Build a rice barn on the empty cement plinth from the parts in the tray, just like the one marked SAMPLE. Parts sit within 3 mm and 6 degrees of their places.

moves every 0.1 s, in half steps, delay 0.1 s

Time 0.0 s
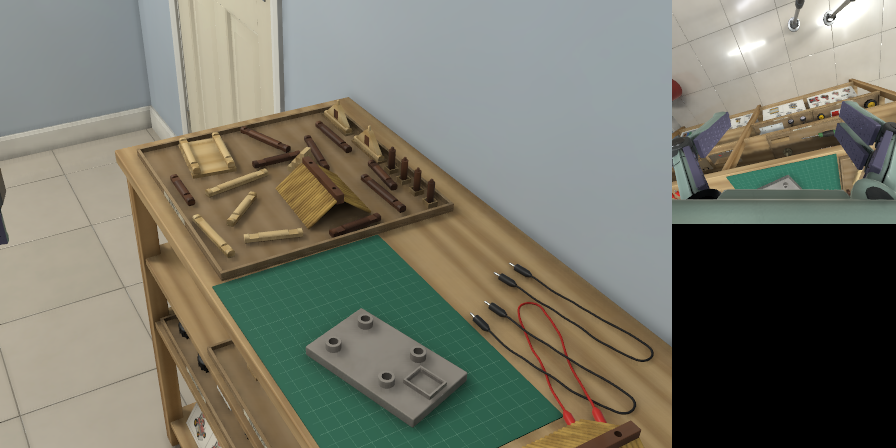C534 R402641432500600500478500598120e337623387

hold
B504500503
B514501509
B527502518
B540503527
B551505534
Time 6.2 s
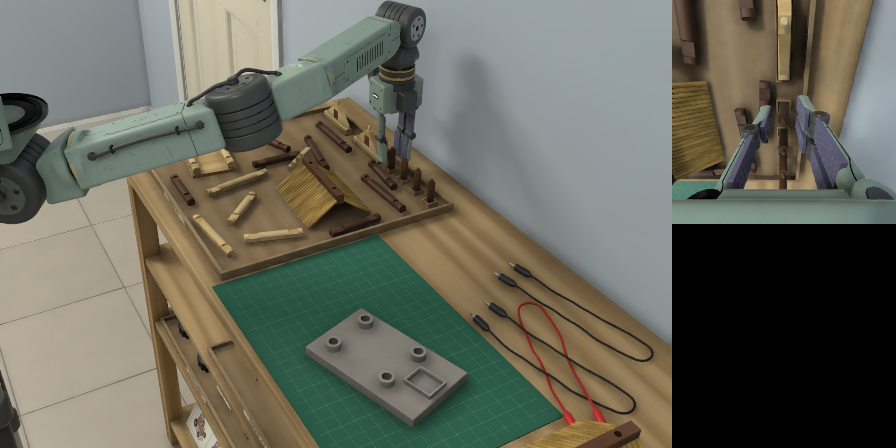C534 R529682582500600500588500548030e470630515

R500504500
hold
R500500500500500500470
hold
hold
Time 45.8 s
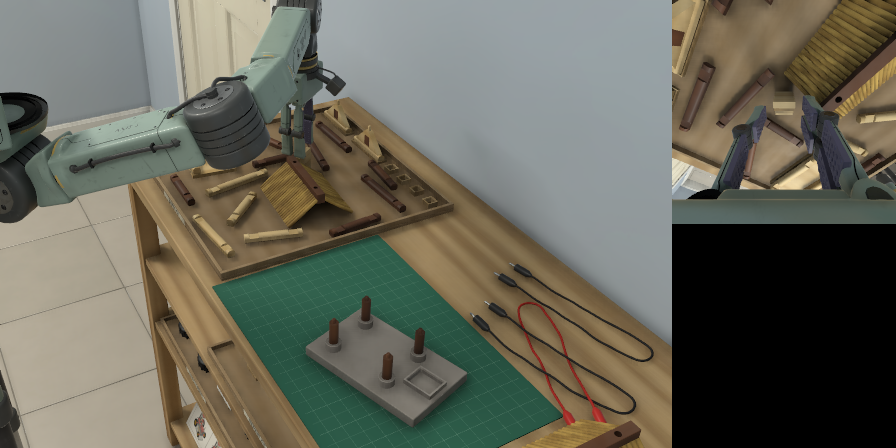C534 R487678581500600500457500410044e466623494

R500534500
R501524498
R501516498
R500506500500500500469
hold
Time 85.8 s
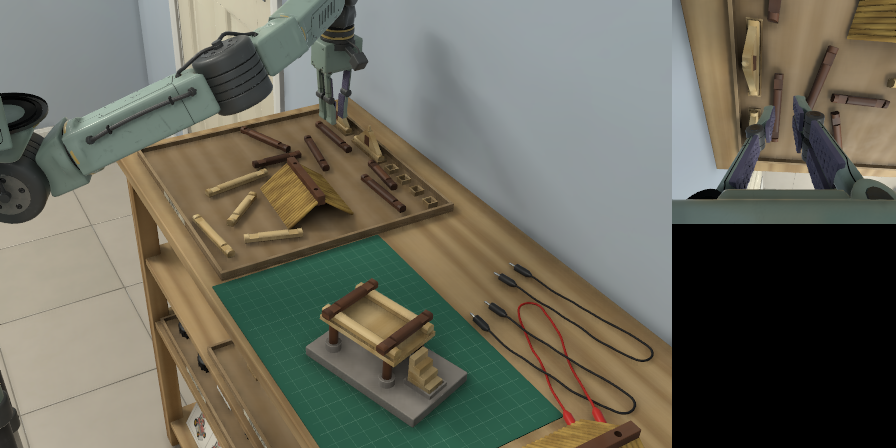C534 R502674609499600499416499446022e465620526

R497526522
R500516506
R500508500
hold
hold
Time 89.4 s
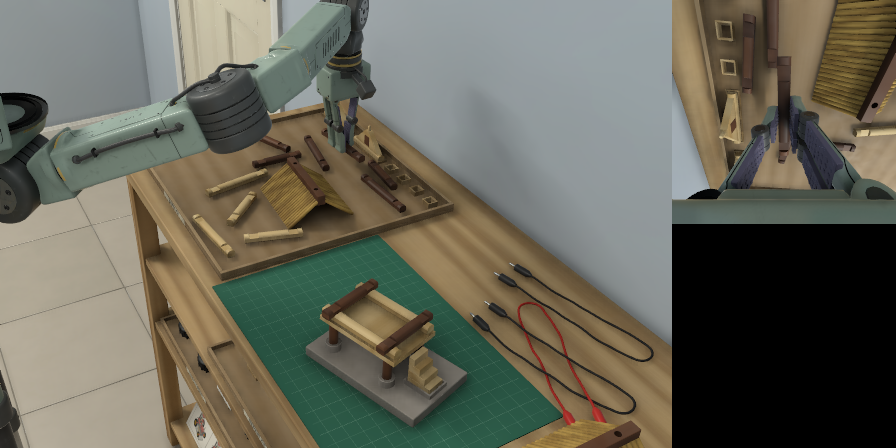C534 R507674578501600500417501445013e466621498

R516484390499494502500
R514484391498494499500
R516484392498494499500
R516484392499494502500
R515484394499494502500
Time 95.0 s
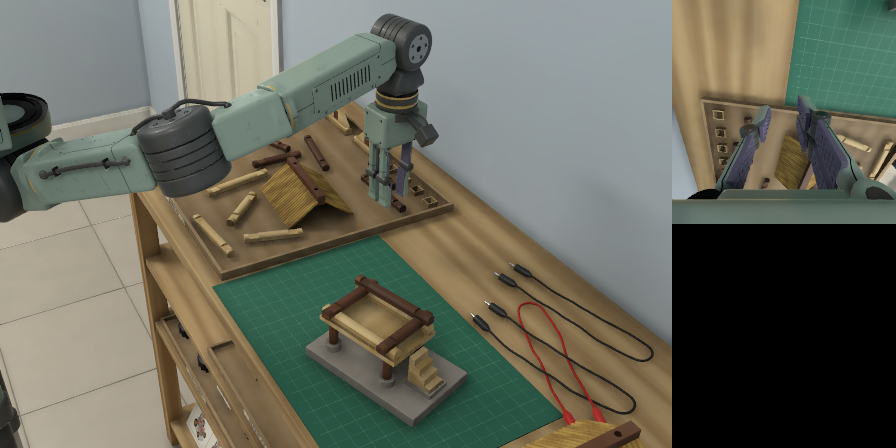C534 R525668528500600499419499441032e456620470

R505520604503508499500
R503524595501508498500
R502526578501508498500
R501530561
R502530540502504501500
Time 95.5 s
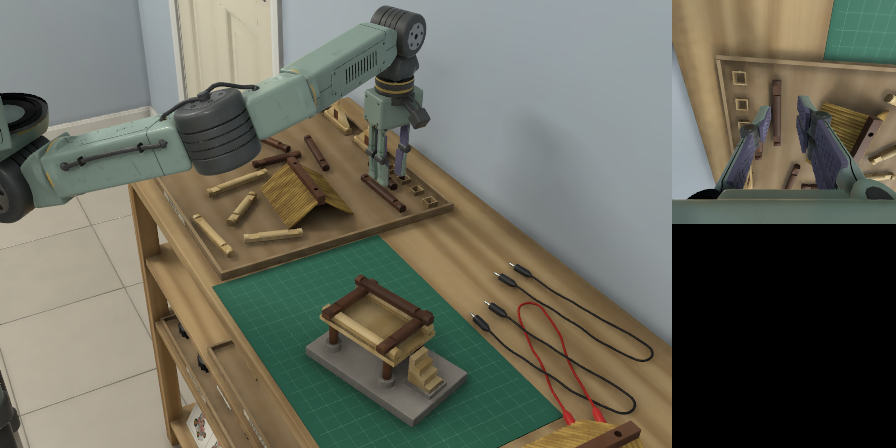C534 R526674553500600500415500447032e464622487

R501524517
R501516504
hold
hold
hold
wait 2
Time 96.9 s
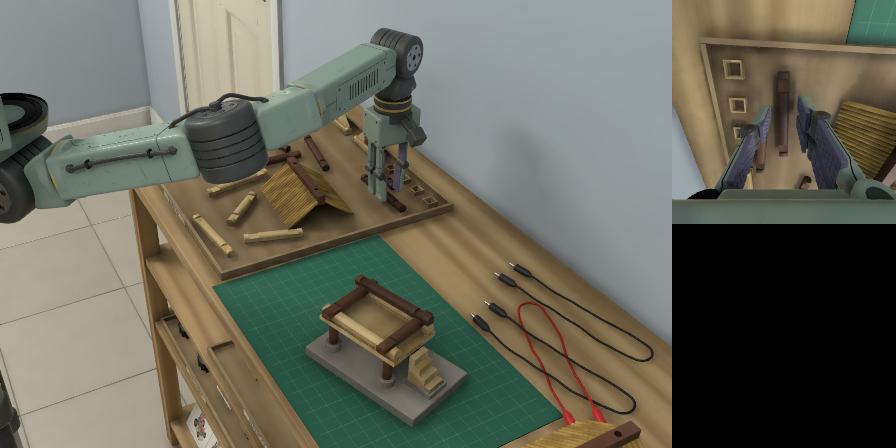C534 R527685556500600499414500448032e467628489

R500510500
hold
hold
R500498500500500500468
hold
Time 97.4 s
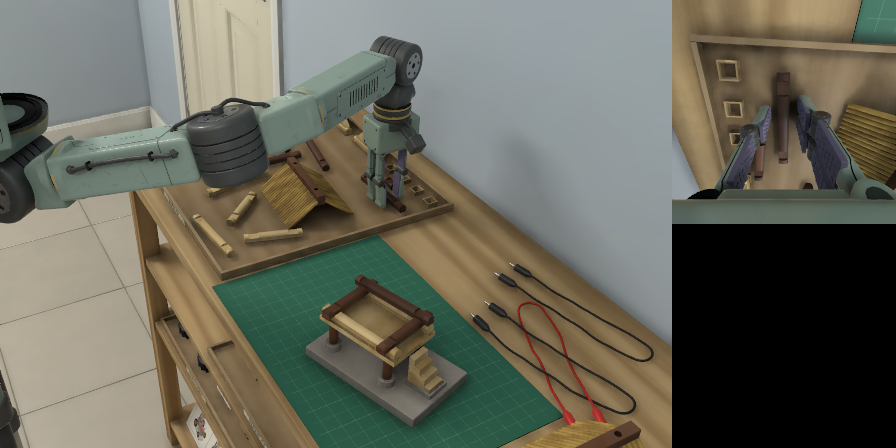C534 R526687556500600499414500448032e467629489

R500500500
hold
hold
hold
hold
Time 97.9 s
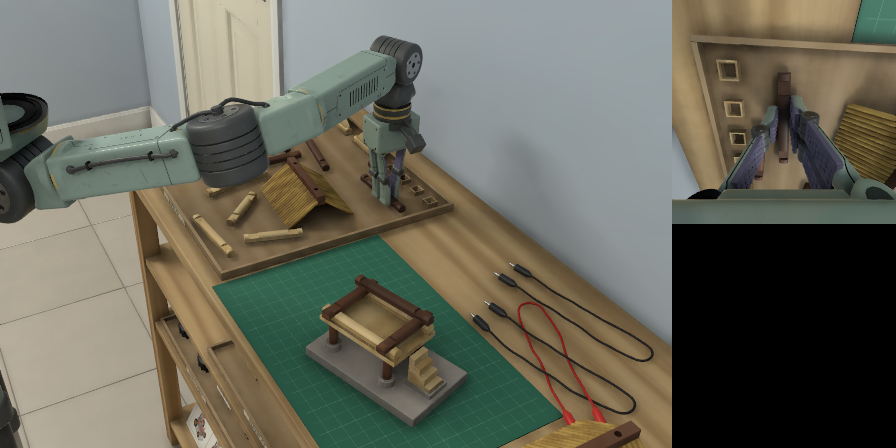C534 R526687556500600499414500448014e467629489

hold
hold
hold
R500488500
R499474496
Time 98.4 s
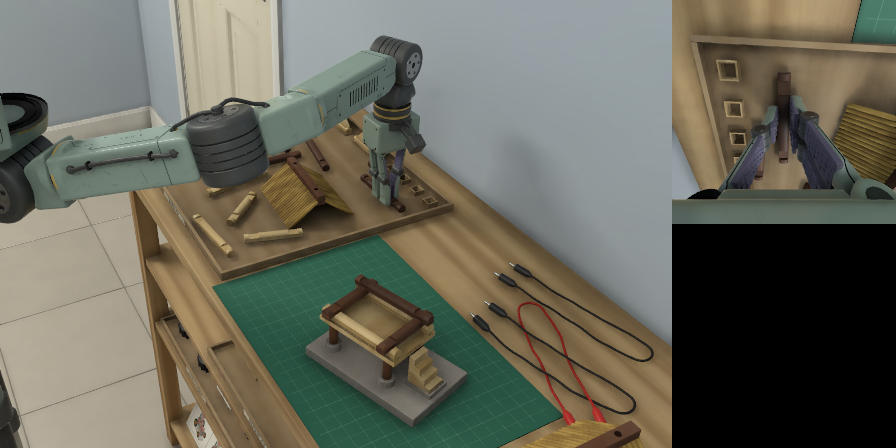C534 R526687556500600499414500448013e467629489

R497456478500498500500
R496448455500496500500
R493448429500494500500
R491454411500492500500e471486434
R488464400500492500500
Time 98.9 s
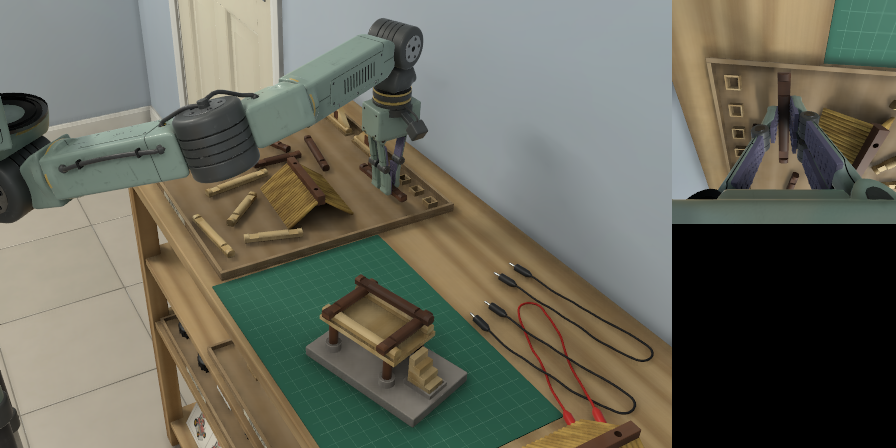C534 R525676547501600500416500446013e463623482

R488472398499494502500
R490476394499494502500
R490480394499492502500
R490482394499492502500
R489484396499492502500
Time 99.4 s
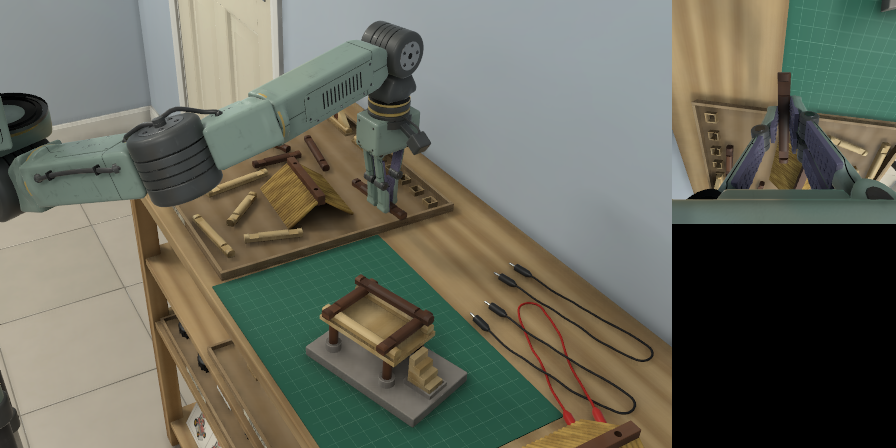C534 R523668520501600500420500440013e453621464

R488482393500492500500
R487484395500494500500
R488482393500494500500
R489484396499492502500
R490484394497492501500
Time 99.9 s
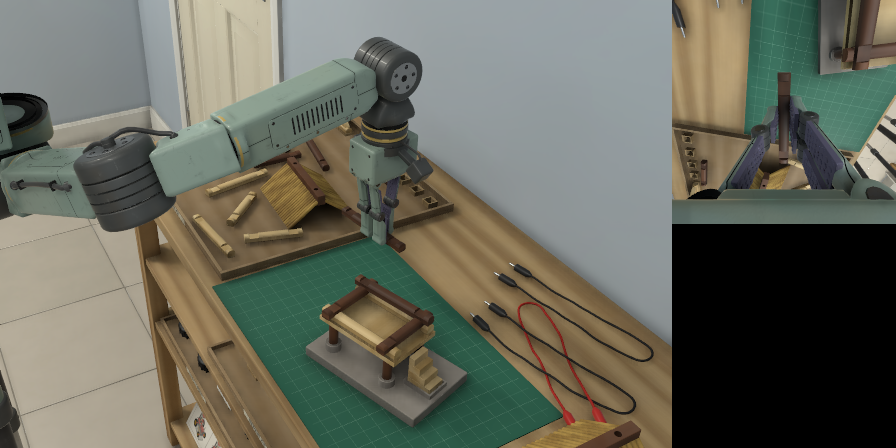C534 R519664492501600501424501435013e441620450

R489484396498494499500
R489484396500494500500
R489486396500492500500
R490490400500492500500
R490496405498494499500
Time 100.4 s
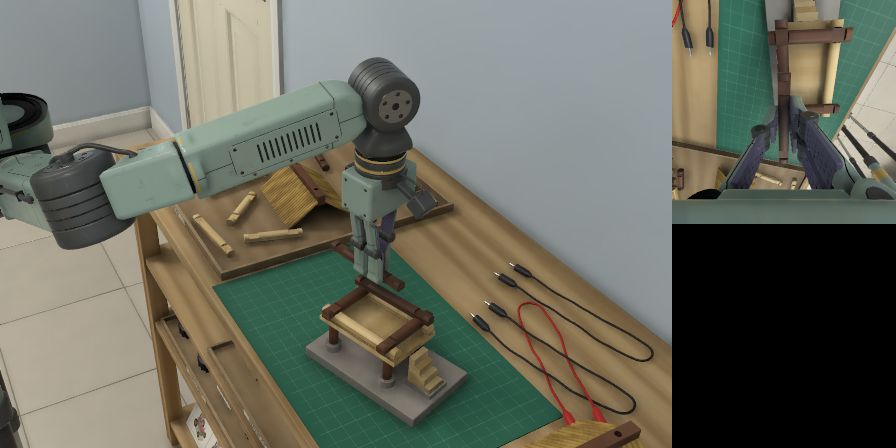C534 R516660464500600501429501430013e432621442

R491506422498496499500
R493514443499496502500
R496518467
R500518487
R501512498
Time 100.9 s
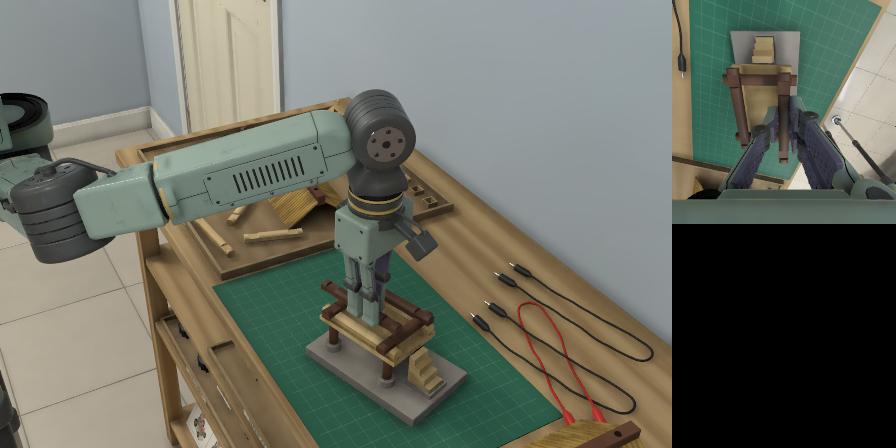C534 R514661445500600501432500427013e427623438

hold
hold
hold
R500508500499500497500
R500516500
R500520500
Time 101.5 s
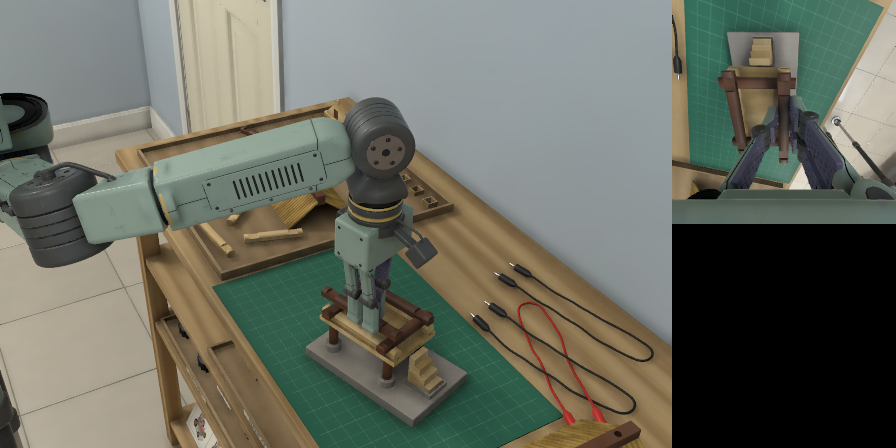C534 R514663445500600500432500427013e427624437

R500518500
R500514500
R500510500
hold
hold
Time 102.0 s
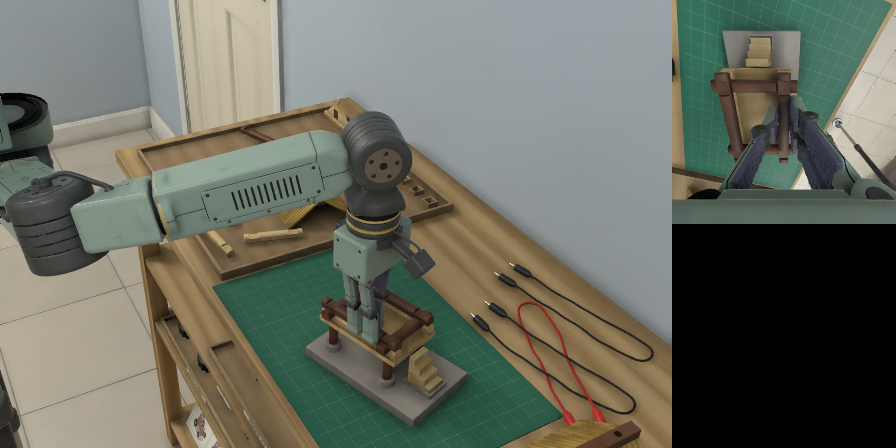C534 R514667445501600500432500427013e426626436

R500504500500500500519
hold
hold
hold
hold
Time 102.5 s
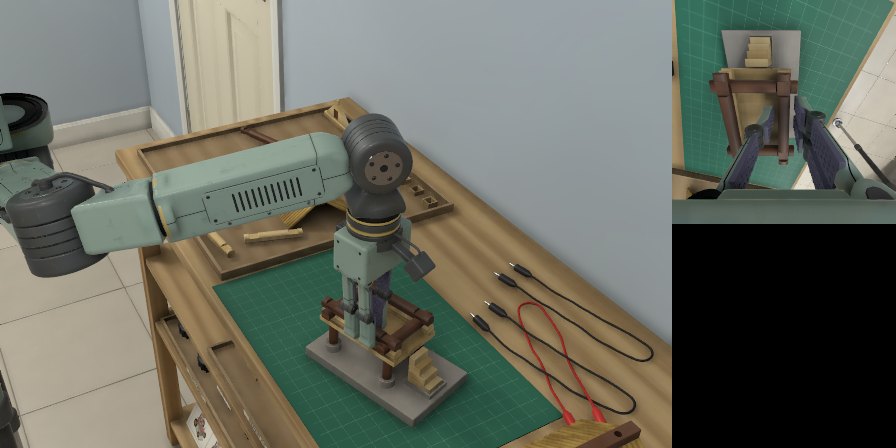C534 R514668445501600500432500427028e426626436

hold
R500496500
R500484500
R499470504500498500500
R495458517500494500500
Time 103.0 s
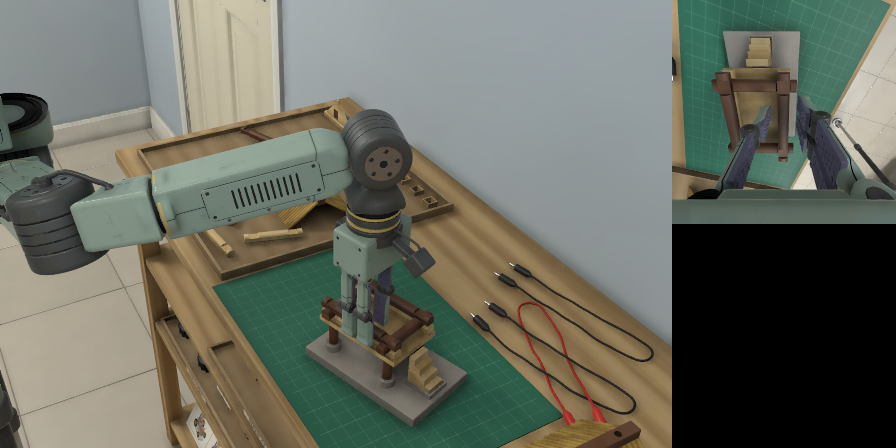C534 R514666445501600500432500427032e426625436

R485456535500488500500
R472468560500480500500
R462484580500472500500
R458498594500468500500
R455510597501468503500e492504493
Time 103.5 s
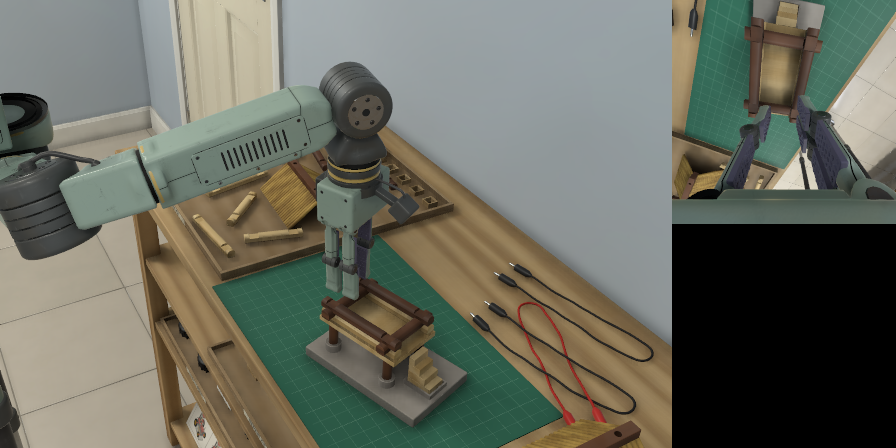C534 R508658460501600499445500416032e424620437

R453516601501466503500e498512493
R455520597501466503500
R453522601502466501500
R456524599502466501500
R456524599501466503500
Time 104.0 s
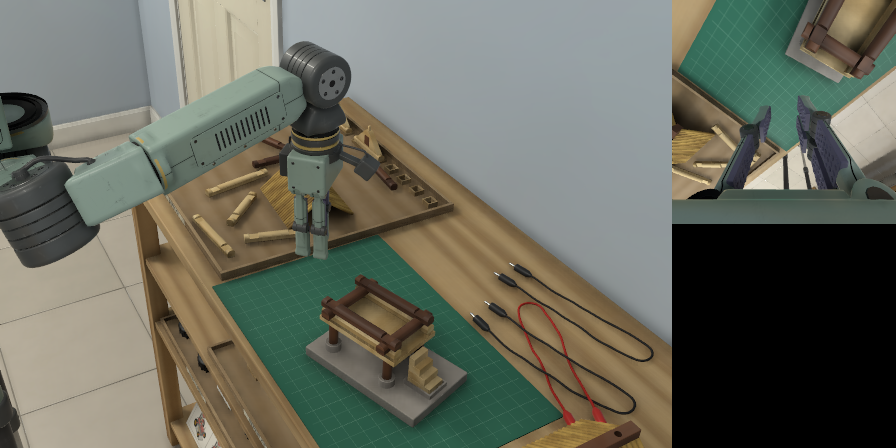C534 R495662486501600499474500404032e423622436

R456524597501466503500
R455526597502466501500
R454528599502466501500
R458528594501468503500
R463530583501472503500
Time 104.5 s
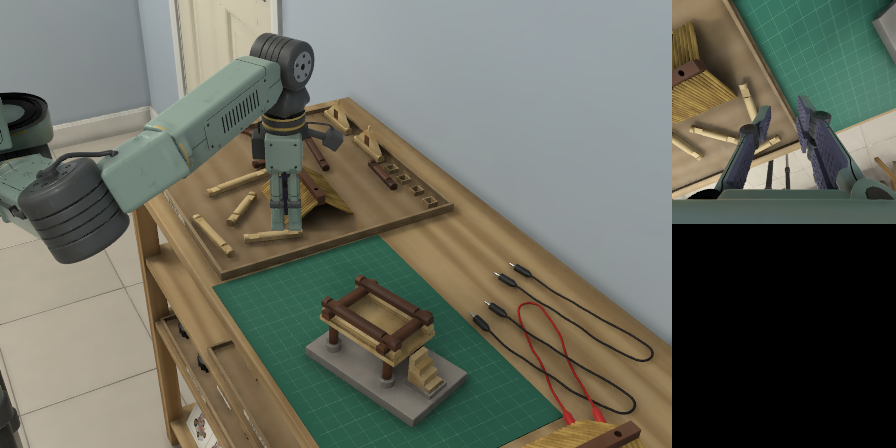C534 R483669512501600499505499400032e430623439

R471534564502476501500
R480534544502482501500
R488530524502490501500
R498520508
R500510500
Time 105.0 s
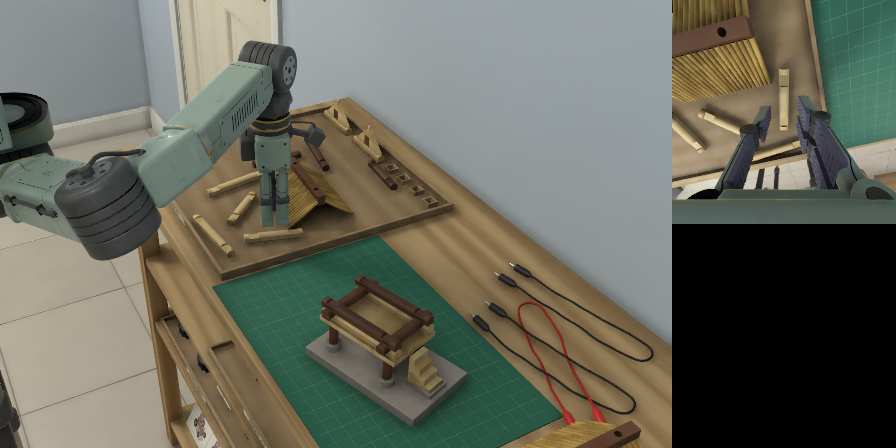C534 R477678525500600500521500402032e438625444

R500502500500500500500
hold
hold
R501522498
R501542498
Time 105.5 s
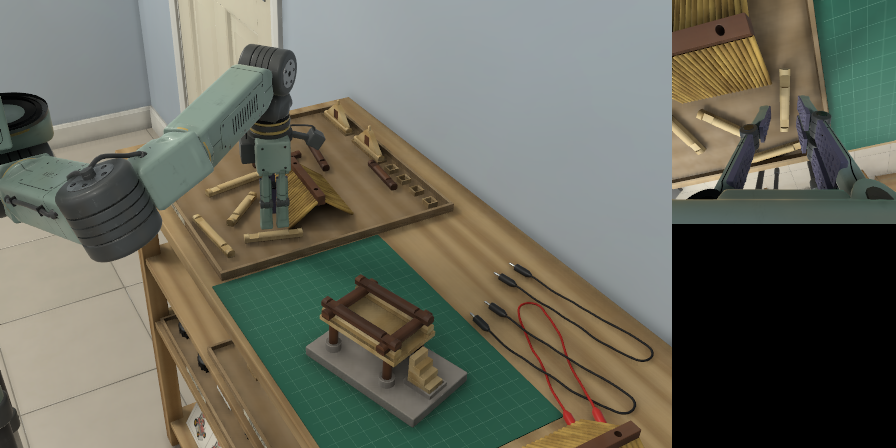C534 R478679525500600500522500402032e438626444

R501542498
R500528500
R500516500
R500508500
hold
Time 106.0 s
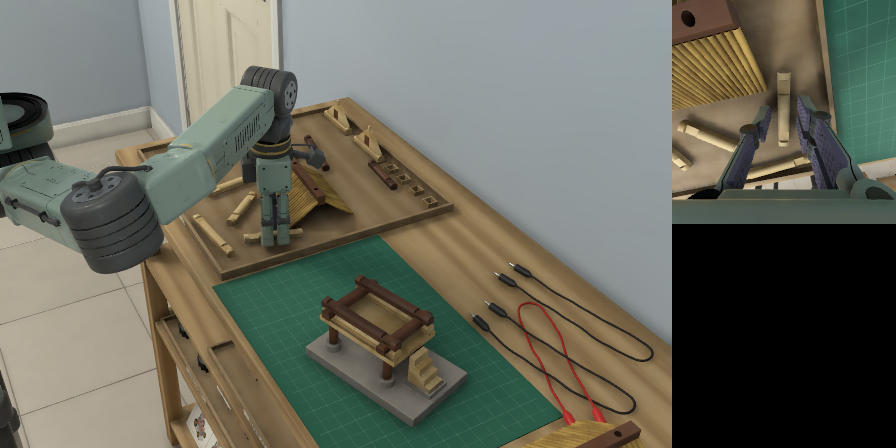C534 R478687525500600500521500402032e439630443

hold
R500500500500500500468
hold
hold
hold
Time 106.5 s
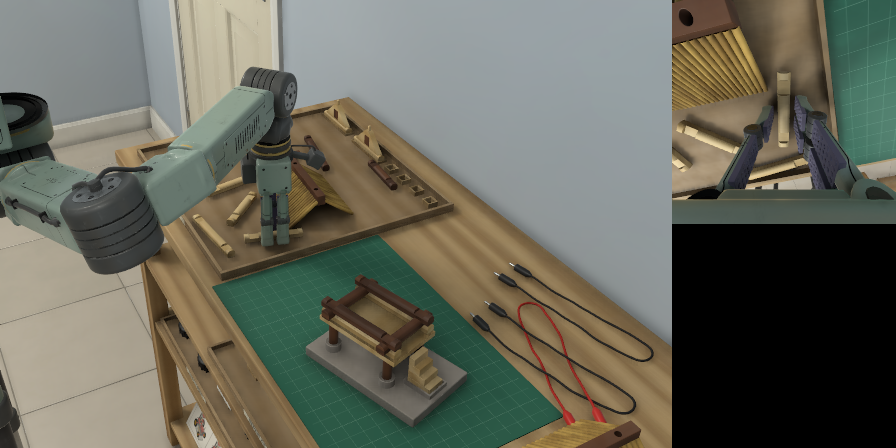C534 R478687525500600500521500402022e439630443

hold
hold
hold
hold
hold
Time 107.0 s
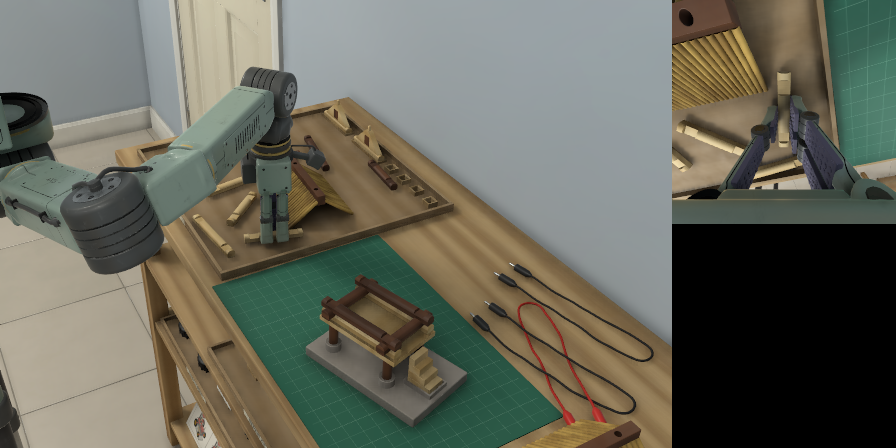C534 R478687525500600500521500402013e439630443

hold
R501488498
R504472493500498500500
R515458471500492500500
R525450447500484500500
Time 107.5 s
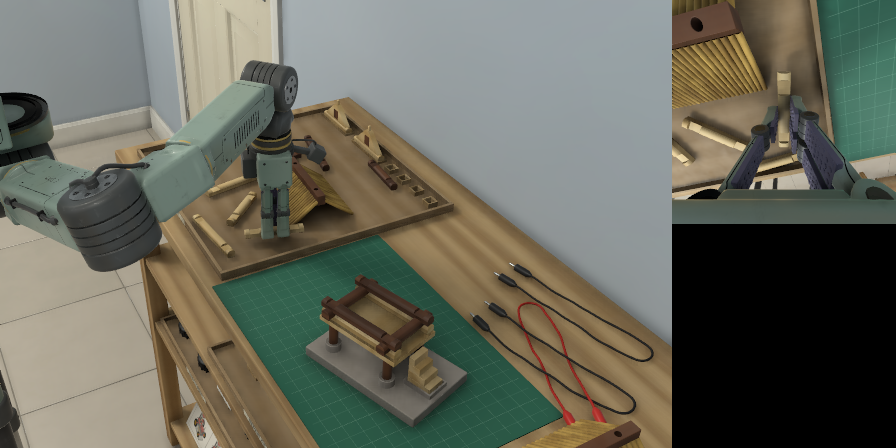C534 R478683524500600500523500403013e438629443

R536448425500478500500
R542452413500476500500
R544460409500474500500
R546462408498474499500e467484485
R547462404498474499500e470476490
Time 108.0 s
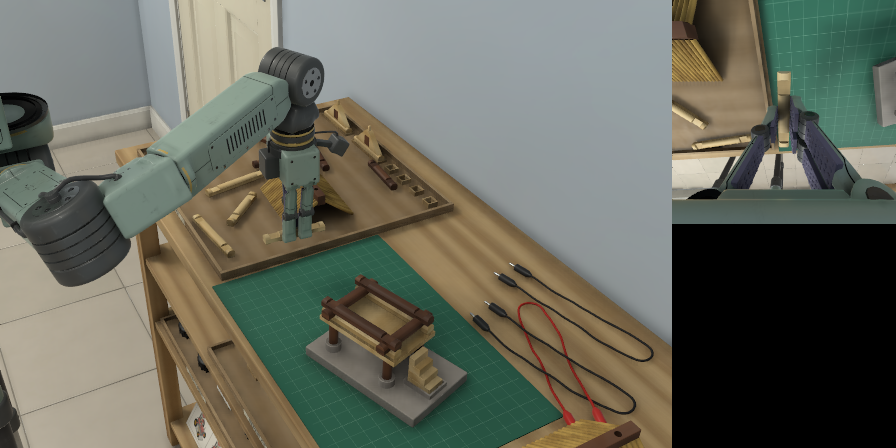C534 R489671502500600501543501410013e430629437

R547462406498474499500
R547464404498474499500
R547468406498474499500
R546470410498474499500e492474506
R542476413498476499500e493470508
